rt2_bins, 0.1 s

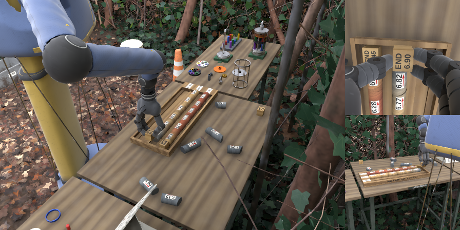R 467 -404 90, -4 -6 -100, -87 49 0, 26, tips 0 -24 175, 15 24 177, -15 24 177. Base. Camera 605 -1410 953, -3 79 -61, 100 1 -4

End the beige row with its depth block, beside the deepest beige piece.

0 129 129 125 128 128 128 236 128 128 128 128 128 128 128 128 128 128 128 128
